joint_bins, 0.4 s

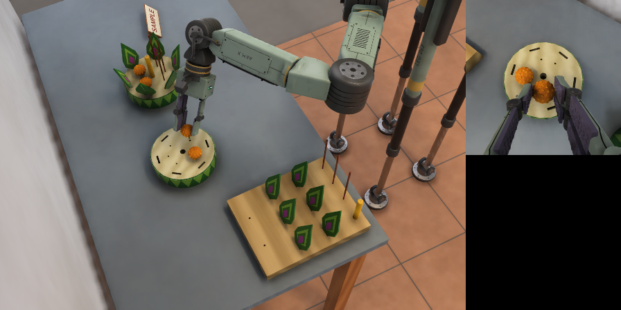R joints -55 101 85 113 111 94 -94, 779 63 847, 44 33 -84, 60 -80 0, 33. Torso joints 553. Base. Camera 933 843 1913, -17 -51 -84, -90 42 -7

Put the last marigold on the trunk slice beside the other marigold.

128 127 129 128 129 127 127 65 128 128 128 128
